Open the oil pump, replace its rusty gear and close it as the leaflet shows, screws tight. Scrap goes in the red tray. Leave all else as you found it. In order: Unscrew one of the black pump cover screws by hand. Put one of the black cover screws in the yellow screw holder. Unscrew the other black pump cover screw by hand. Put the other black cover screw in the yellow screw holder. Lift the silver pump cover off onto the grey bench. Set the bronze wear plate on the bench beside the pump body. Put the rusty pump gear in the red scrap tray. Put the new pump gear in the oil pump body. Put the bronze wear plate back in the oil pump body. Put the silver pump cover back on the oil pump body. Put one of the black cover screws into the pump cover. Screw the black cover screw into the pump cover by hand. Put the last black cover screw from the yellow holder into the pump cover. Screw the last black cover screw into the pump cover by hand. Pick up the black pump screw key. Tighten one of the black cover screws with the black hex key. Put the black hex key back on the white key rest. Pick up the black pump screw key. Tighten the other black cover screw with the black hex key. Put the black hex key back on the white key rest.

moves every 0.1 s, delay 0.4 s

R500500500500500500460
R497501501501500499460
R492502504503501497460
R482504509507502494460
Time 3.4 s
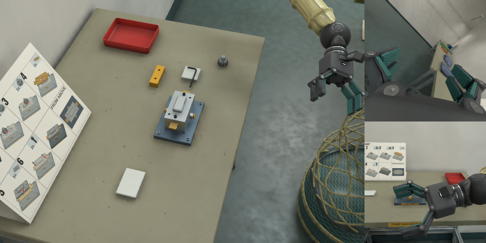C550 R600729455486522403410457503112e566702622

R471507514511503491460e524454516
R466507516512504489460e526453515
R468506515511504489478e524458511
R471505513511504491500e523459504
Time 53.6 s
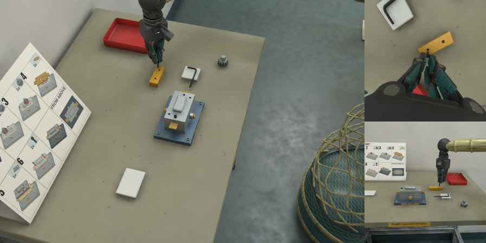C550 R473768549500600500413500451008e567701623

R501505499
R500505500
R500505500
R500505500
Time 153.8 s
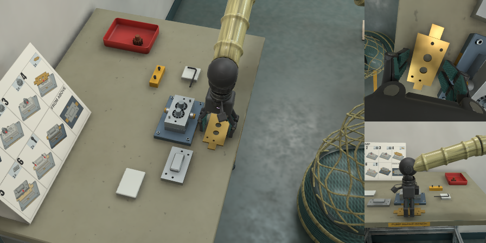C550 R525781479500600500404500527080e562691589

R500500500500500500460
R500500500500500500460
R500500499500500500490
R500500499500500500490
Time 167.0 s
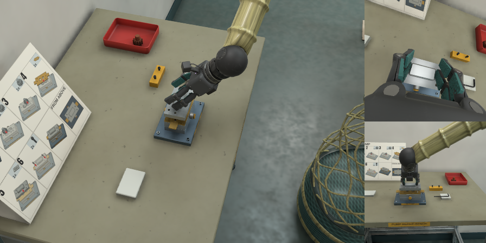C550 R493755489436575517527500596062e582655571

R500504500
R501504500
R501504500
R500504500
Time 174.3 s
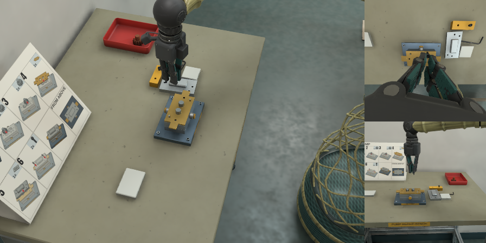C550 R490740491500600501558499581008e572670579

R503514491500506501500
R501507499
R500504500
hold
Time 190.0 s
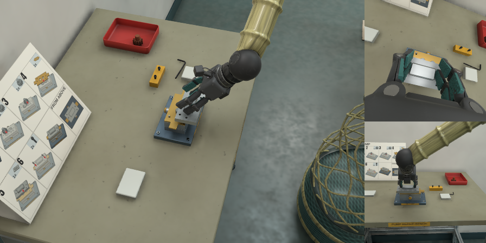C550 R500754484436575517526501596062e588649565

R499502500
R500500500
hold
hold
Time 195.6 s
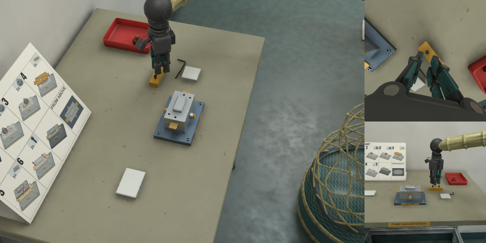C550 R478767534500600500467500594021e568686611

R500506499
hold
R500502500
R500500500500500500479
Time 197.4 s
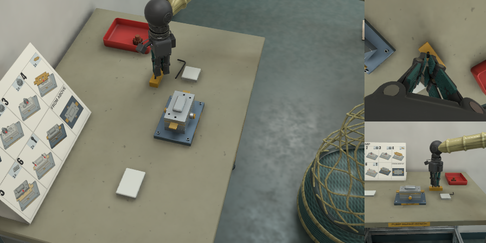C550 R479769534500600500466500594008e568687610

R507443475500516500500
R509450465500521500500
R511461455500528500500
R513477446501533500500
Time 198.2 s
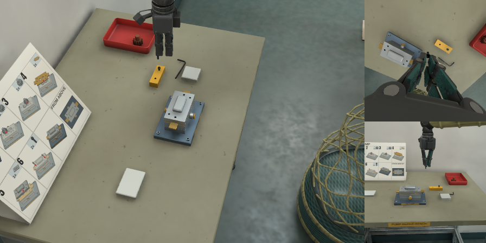C550 R484732514500600499510501599008e574669594

R512539455499529501500e500505463
R510541464499523500500
R507538472499518500500
R504528484499510501500
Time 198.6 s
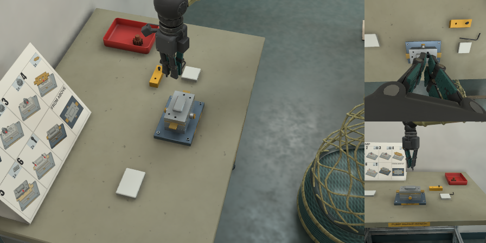C550 R490732489500600500561500579008e575665573

R502516495500504501500
R501507500
R500504500
hold
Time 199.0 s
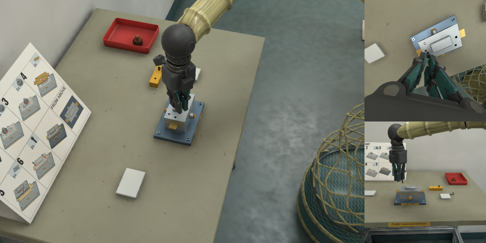C550 R494749472500600500585500552008e574669559

hold
hold
hold
hold
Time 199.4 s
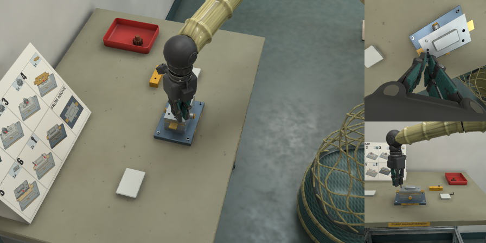C550 R495754471499600500587500549008e574670557

R500500501
R499501502
R498502502499500499500
R497503502
R498503502
R500504501
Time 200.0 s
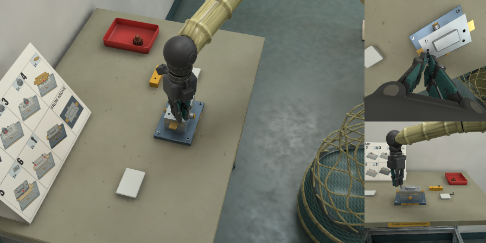C550 R495754471499600500587500549008e574670558

R501504500
R500505500
R500505500
R501504499
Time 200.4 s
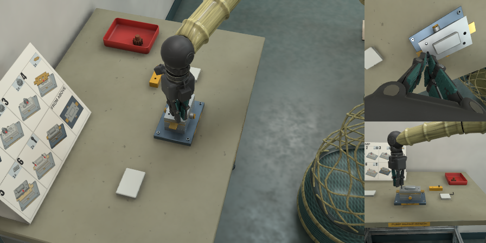C550 R494756472501600499587500549008e573672559

R501504500
R501505500
R500505500
R500504500
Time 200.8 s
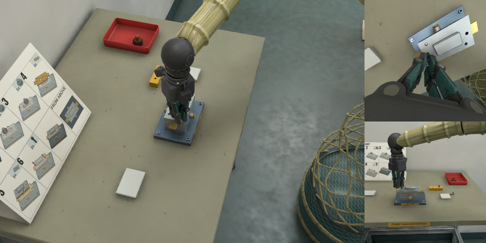C550 R494758472500600499587500549008e572673559

R501503500
R500500500
hold
hold
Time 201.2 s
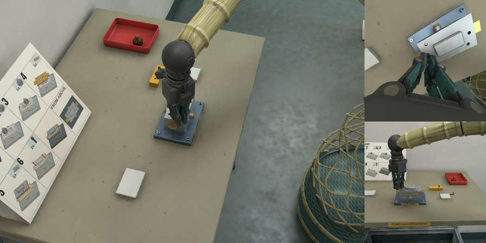C550 R494760472500600499587500549008e572673559

hold
hold
hold
R500500500500500500510
R500500500500500500506
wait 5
R501497500
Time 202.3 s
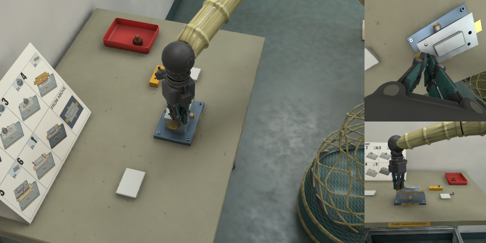C550 R494760472500600499587500549008e572673559

R501493499500500500504
R500492499500497500500
R500494499500491500500
R499497500500479500500
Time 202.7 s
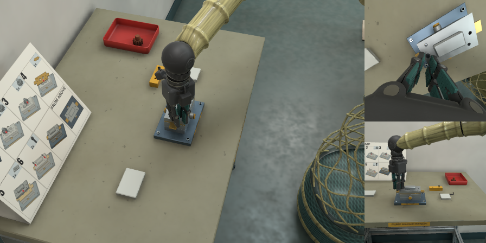C550 R494760472500600499587500549014e572673559

R498498500500463500500
R496500500500452500500
R496501500500448500500
R497500500500447500500
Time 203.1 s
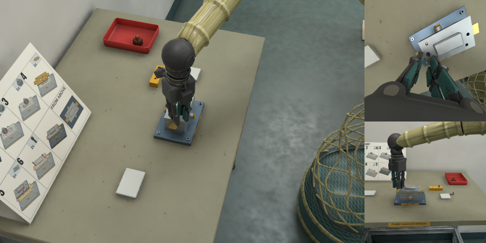C550 R494758472500600499584500554018e572673559

R498500499500447500500
R497500499500447500500
R497501500500447500500e494512503
R497500500500447500500
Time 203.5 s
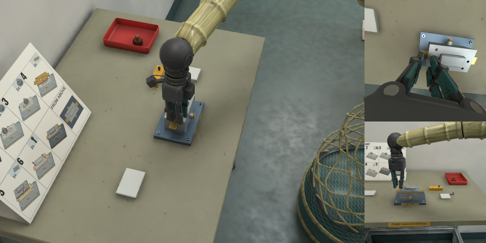C550 R493757472501600500533500594018e568679563

R497499499500448500500
R497500499500453500500
R498501500500460500500
R499501500500469500500
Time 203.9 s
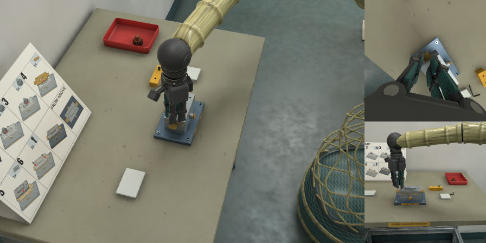C550 R491758472501600500455500589018e565685565

R501503500500478500500
R502506499500484500500
R503506499500484500500
R505505500500479500496
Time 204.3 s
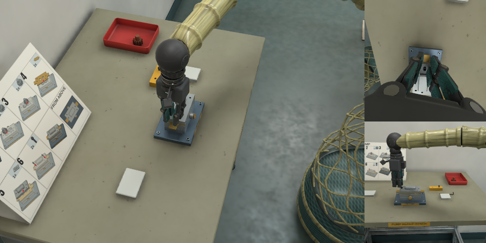C550 R490758471500600500408500539018e563690566

R506503500500472500500
R507502500500464500500
R507501502501457500500
R507501503501461500486
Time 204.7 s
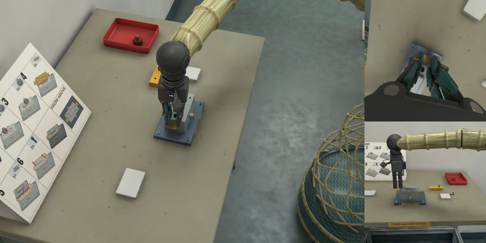C550 R491760471500600500401500510018e562693567

R504500502500479500500
hold
hold
hold
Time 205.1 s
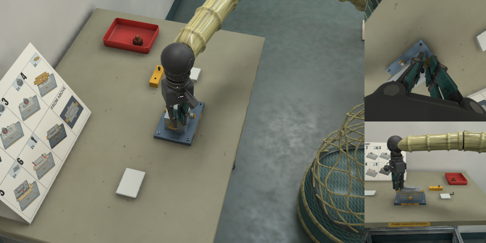C550 R494761472500600500409500458014e561695571

hold
R496500498500523500500e504489491
R492501497500546500500e506485485
R490501498500555500500e505489486
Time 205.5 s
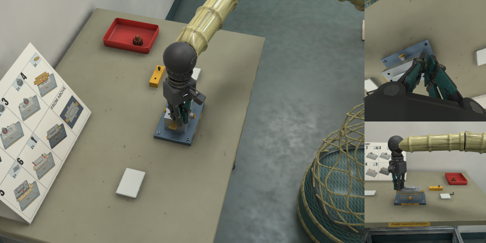C550 R495761472500600500418500442008e560696572

R490501500500556501500
R490501502500556501500
R491501504500556501500
R492501506500556501500
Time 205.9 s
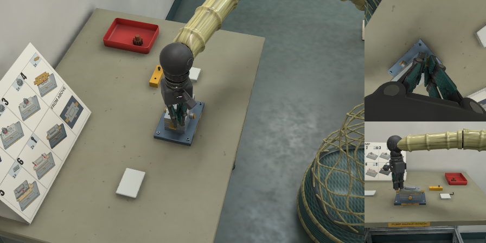C550 R492761471501600501401501483008e562693569

R493501507501555501500
R496501504501529501514
R501501498501486501500
R505501494500456501506e498504502
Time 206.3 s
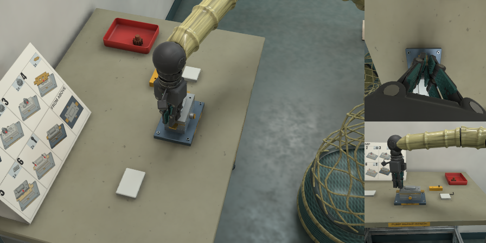C550 R488761472501600500422501563008e563690565

R508500494500445501500
R510498495500443500500
R510499497501444500500
R509501499500445500500
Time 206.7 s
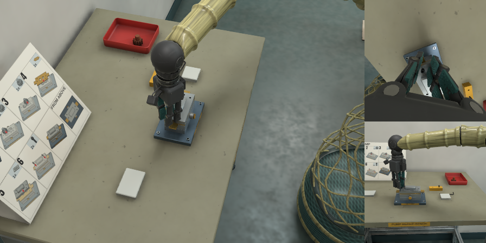C550 R488761473501600500433501574022e564688564

R510500502500444500500
R509499503500452500486e498502510
R502500500500491500500e502493498
R494500497500533499500
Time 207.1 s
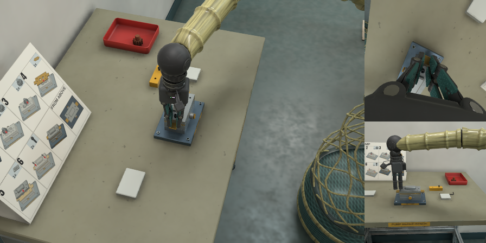C550 R492761471500600501400500499014e563691567

R491500498500553499500
R490500499500556500500
R490500502500556501500e505489488
R490500504500556501500
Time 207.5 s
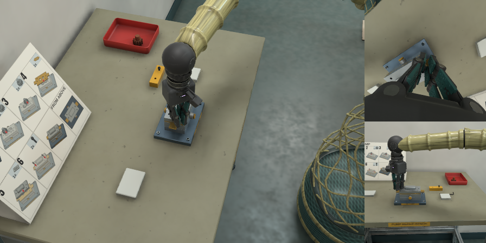C550 R493761472500600500407500463009e562692570

R492500506501556501500
R493500507501555501513
R497500504501527501500
R502500497501481501500
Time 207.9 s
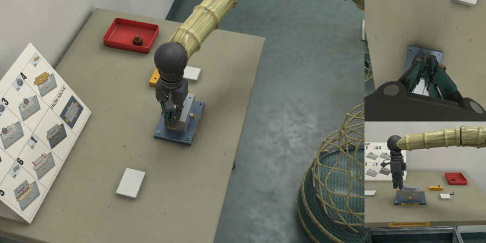C550 R489761472501600500411501545009e564689565

R505501494501452501493
R508500494500444500500
R510499496500444500500
R510500497500444500500e497505508
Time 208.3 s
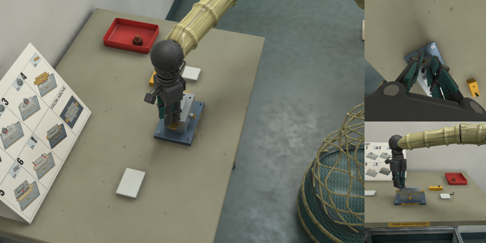C550 R487761473501600500445501584022e565686563

R510500499500444500500
R510500502500444500500
R507500503500458500486
R500500500500500499500
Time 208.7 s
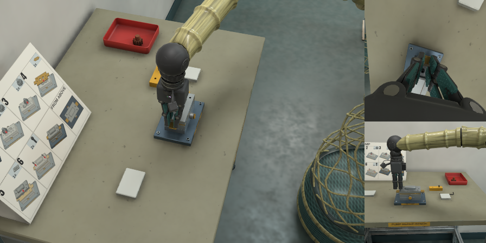C550 R491761471500600500401500516014e563689565

R494500497500539499500
R491500497500554500500
R490500499500556501500
R490500502500557501500e505490488
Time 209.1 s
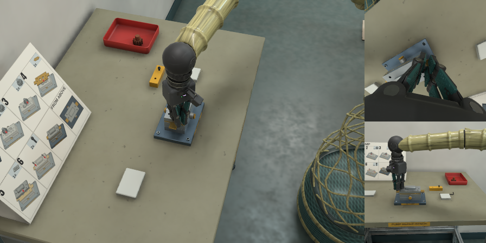C550 R494761472499600500412499452008e562692570

R490500504500556501500e506488491
R492500506501556501500
R493500507501554501500
R495500505501536501500
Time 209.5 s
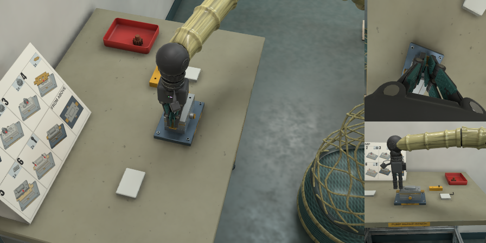C550 R490761472501600500404501529008e563690566

R497500502500514501500
R498500500500503501500
hold
R499500500500498501514
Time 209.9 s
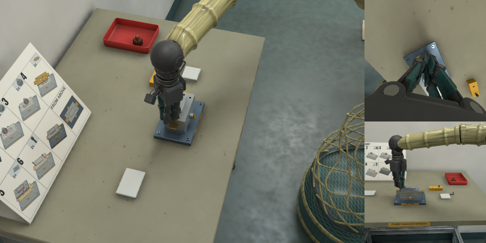C550 R487761474501600500455501589008e565686563

R501500497500480501500
R504501494500458500500
R507500494500446500492
R509499494500444500500e497506506
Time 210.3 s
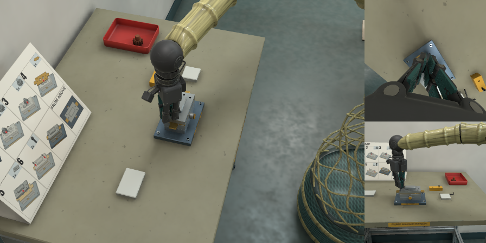C550 R487761474501600500461500592008e566685562

R510500495500444500500e497506506
R510500497500444500500e496507509
R510500500500444500500
R509499503500444500500
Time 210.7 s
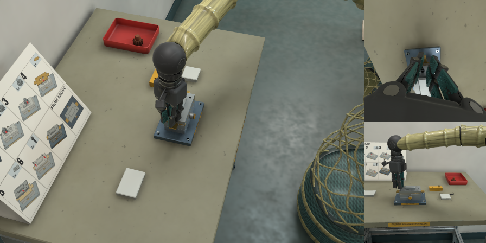C550 R489761472500600500414500551014e564688564

R507500502500465499486
R498501499500510499500
R492500497500544500500
R491500499500556500500
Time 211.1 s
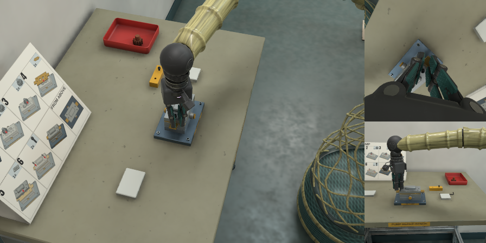C550 R493761472499600500405500470014e563690568

R490500501500556500500
R491500503500556501500e505489490
R491500505501557501500e507487491
R493500507501556501500e506488493
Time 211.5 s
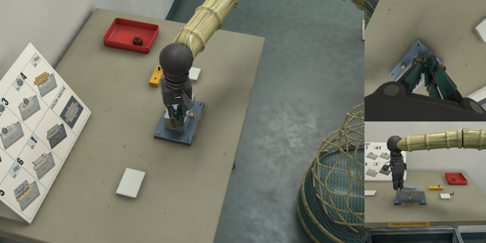C550 R492761471500600500400500492009e562691568

R494500507501548501513e505490495
R499500502501508501500e501497498
R504500495501467501500
R507500494500448500492
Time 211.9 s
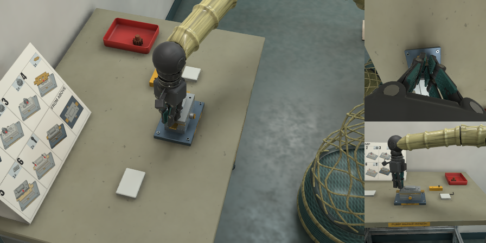C550 R488761473501600500428501570009e564688564

R509499495500444500500
R509500496500443500500
R510500497501444500500
R510500500501444500500e497505510
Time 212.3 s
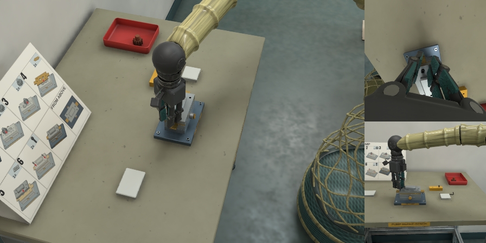C550 R488761472500600500425500566022e565687563

R510500503500445500486e497505513
R505500502500473499500
R497500499500518499500
R492500498500548500500
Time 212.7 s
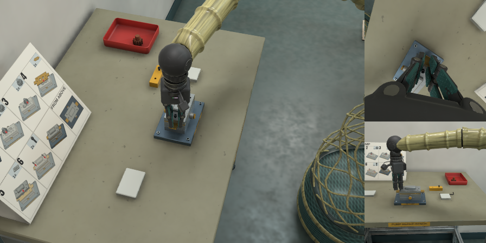C550 R492761471500600501401500487014e563691567

R490501499500556500500
R490501501500556500500
R491501503500556501500e505489491
R492501505500556501500
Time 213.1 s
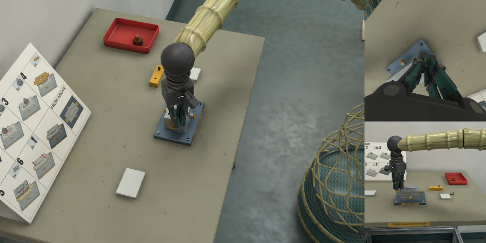C550 R493761471500600501403500474008e562692569

R493501507501556501500
R495501506501542501514
R500501500501499501500
R504500495500461501506
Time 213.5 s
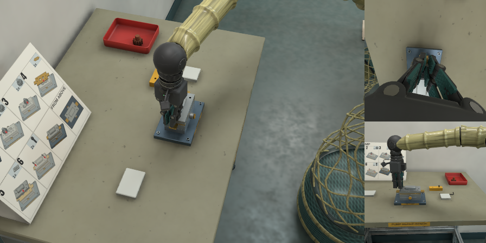C550 R489761472501600500417501556008e564689564

R507500494500446500500
R509499495500444500500e497506505
R511500496500444500500
R510500498500444500500
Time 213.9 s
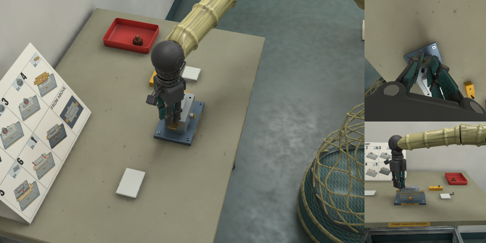C550 R488761473501600500436501577021e565686563

R510500501500444500500
R509500503500447500486
R504500501500482500500
R496500498500527500500
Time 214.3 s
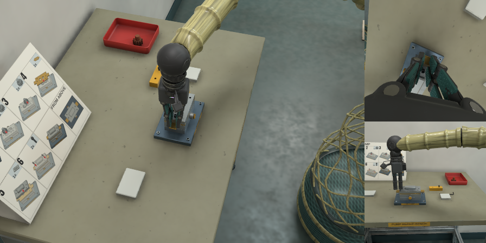C550 R492761471500600500400500503014e563690566

R492500498500551500500
R490500499500556500500e505490485
R490500501500557500500
R491500504500557500500
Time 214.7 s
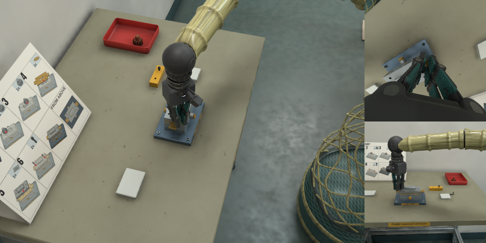C550 R494761472500600500408500460009e562692571

R492500506500556501500
R493500508501556501500
R495500507501545501500
R498500504501524501500
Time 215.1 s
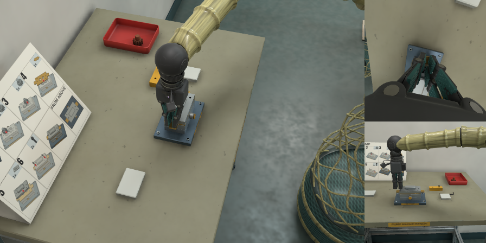C550 R489761472501600500409501541009e564689565

hold
hold
R502500497501476500513
R505500493500453500505e496508501
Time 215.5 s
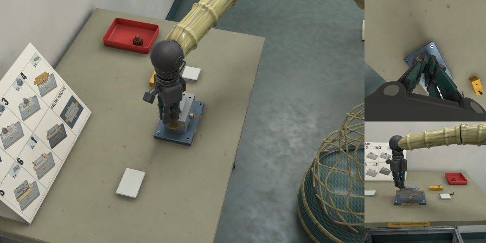C550 R487761474501600499459501591009e565686563

R507500493500444499500e496509503
R509499494500444500500e496507505
R510500496500444500500
R510500498500444500500
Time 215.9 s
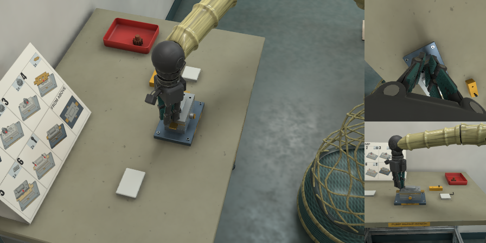C550 R487761473500600500440500580019e565686563

R510500501500443499500
R510500503500444499486
R505500501500474500500e501496503
R497500498500519500500e505488490
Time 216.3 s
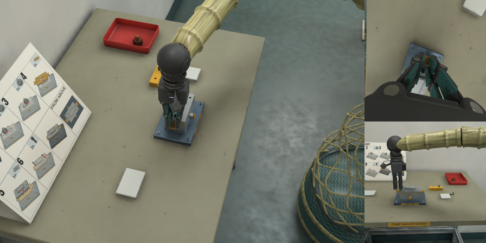C550 R491761471500600500400500508014e563689566

R492499497500548500500
R491500499500556500500
R490500501500557500500
R491500503501557500500
